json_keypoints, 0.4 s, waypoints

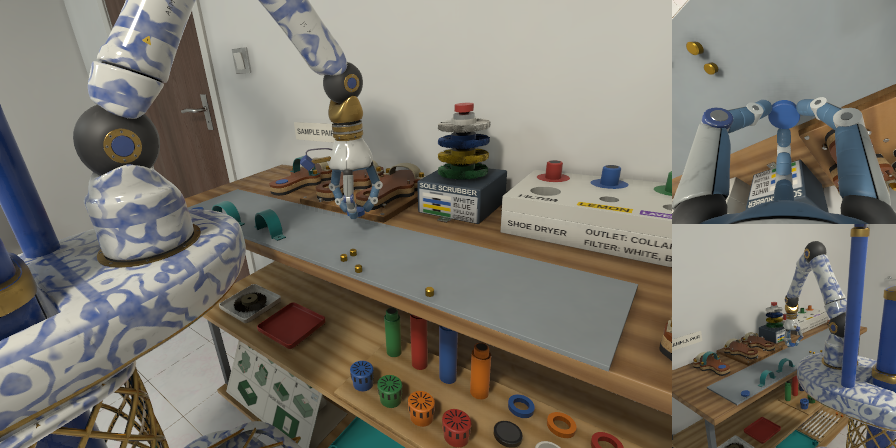R 433 -128 64, 0 -1 -100, 87 50 0, 34, tips 0 -25 146, 22 12 146, -22 12 146. Base. Camera -159 -640 370, 66 64 -40, 66 -74 -10
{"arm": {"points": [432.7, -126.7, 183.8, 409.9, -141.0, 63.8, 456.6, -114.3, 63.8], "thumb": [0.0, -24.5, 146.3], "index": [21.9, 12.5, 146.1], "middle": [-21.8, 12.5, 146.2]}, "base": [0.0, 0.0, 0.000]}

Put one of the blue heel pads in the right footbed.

{"arm": {"points": [494.4, -62.3, 193.2, 477.8, -72.0, 73.2, 511.5, -52.4, 73.3], "thumb": [0.0, -20.7, 145.1], "index": [17.0, 9.7, 144.6], "middle": [-16.8, 9.8, 144.6]}}
